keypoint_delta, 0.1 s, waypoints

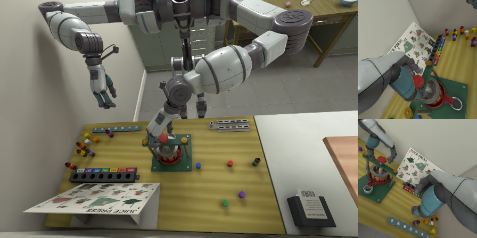R -396 554 514, 0 100 1, -4 1 -100, 40, tips 21 28 153, 34 89 155, 9 88 154. L -154 639 342, -1 100 1, 71 0 70, 59, tips 21 -18 153, 34 -98 155, 9 -98 154. Base. Camera 899, -10 82 56, 99 13 0

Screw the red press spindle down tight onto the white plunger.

R499500500502500503501499494t500500500i501500500 L498499500471500523531500475t500500500i500500500m500501500 B500500500
